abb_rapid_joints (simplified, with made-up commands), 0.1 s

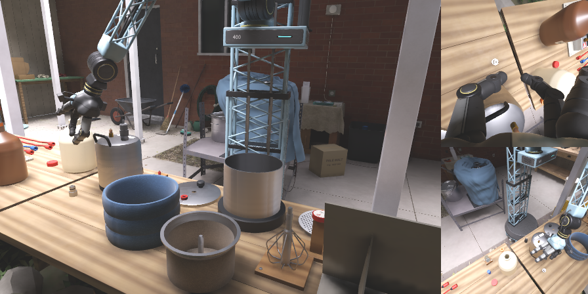R joints 14 74 -28 88 14 6 87, 664 -526 233, 7 -48 -87, -52 -77 38, 27, tips 0 -27 176, 30 124 157, 0 23 178, -30 125 157. Torso joints 822. Camera 1492 297 507, -91 -29 -29, -31 95 1
MoveAbsJ [14.1,73.8,-28.4,87.8,14.0,6.0,87.4], v10, fine, tool0;
g_MoveTo 27.3;
Set_thumb [0.0,-27.3,175.7];
Set_index [30.3,124.5,157.2];
Set_middle [0.0,23.2,178.0];
Set_ring [-30.3,125.1,156.6];
Set_torso [821.6];

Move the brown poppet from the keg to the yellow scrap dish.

MoveAbsJ [15.7,66.5,-25.3,99.4,11.5,-5.9,84.2], v500, fine, tool0;
g_MoveTo 27.5;
Set_thumb [0.0,-26.7,175.8];
Set_index [30.3,124.7,157.3];
Set_middle [0.0,23.8,178.3];
Set_ring [-30.3,125.2,157.2];
